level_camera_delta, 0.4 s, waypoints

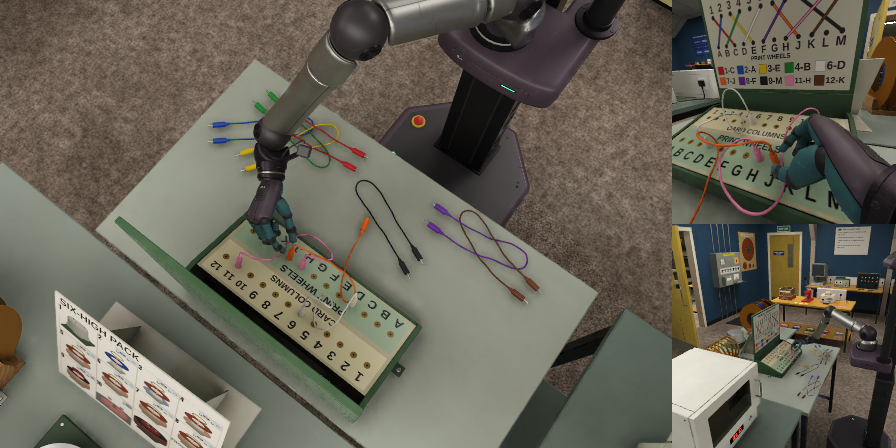R -115 1283 394, 39 65 -65, -56 -38 -73, 11, tips 15 28 125, 15 64 125, 6 44 74, -10 41 66, -22 40 60. Base. Camera 2192, -1 95 32, 100 1 0

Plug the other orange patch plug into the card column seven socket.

R544434571529494515501t500499500i499501500m500500500r500500500l500500500
